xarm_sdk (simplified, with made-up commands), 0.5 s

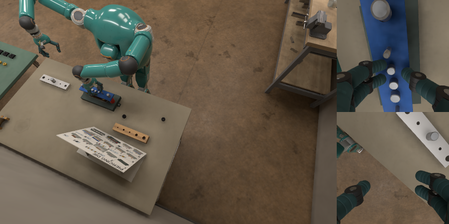R 291 -370 1068, 0 -1 -100, 72 -69 0, 63, tips 0 -41 145, 12 39 146, -12 39 147. L 415 26 978, -6 0 -100, 98 -18 -6, 20, tips 0 21 146, 12 -17 147, -12 -17 146. Base. Camera 780 714 1983, -36 -17 -92, -37 93 -2
right.set_servo_cartesian([290.6, -369.8, 1068.2, 179.7, 0.2, 46.4])
right.set_gripper_position(424)
right.move_thumb(0.0, -40.7, 145.3)
right.move_index(11.5, 39.3, 146.4)
right.move_middle(-11.5, 39.3, 146.7)
left.set_servo_cartesian([414.5, 25.7, 978.5, -176.7, 0.7, 79.6])
left.set_gripper_position(135)
left.move_thumb(0.0, 20.5, 146.1)
left.move_index(11.5, -16.7, 146.5)
left.move_middle(-11.5, -16.6, 146.5)
base.move(0.0, 0.0, 0.0)

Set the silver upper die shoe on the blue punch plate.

right.set_servo_cartesian([290.4, -369.7, 1068.5, 179.7, 0.1, 46.4])
right.set_gripper_position(428)
right.move_thumb(0.0, -40.2, 145.3)
right.move_index(11.5, 40.1, 146.5)
right.move_middle(-11.5, 40.1, 146.7)
left.set_servo_cartesian([414.3, 25.6, 995.9, -176.7, 0.7, 79.6])
left.set_gripper_position(119)
left.move_thumb(0.0, 18.1, 145.4)
left.move_index(11.5, -16.3, 146.6)
left.move_middle(-11.5, -16.3, 146.6)
base.move(0.0, -0.2, 0.0)
